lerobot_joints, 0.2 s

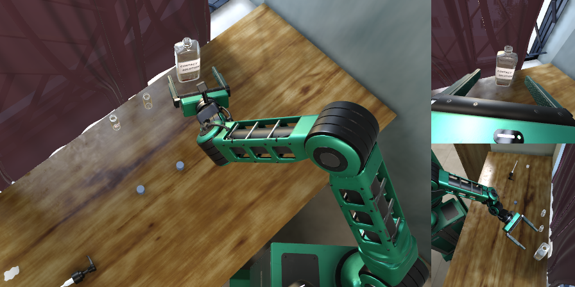R joints -49 34 14 110 44 -20 -148, 820 456 155, 85 29 -44, 31 -95 -2, 128. Camera 144 405 1218, 40 -2 -92, 4 -100 4
{"j1.pos": -48.8, "j2.pos": 34.4, "j3.pos": 13.9, "j4.pos": 110.5, "j5.pos": 44.2, "j6.pos": -20.0, "j7.pos": -148.2, "grip.pos": 100}

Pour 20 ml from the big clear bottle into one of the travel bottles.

{"j1.pos": -47.7, "j2.pos": 36.2, "j3.pos": 13.9, "j4.pos": 109.8, "j5.pos": 44.1, "j6.pos": -22.0, "j7.pos": -148.9, "grip.pos": 100}
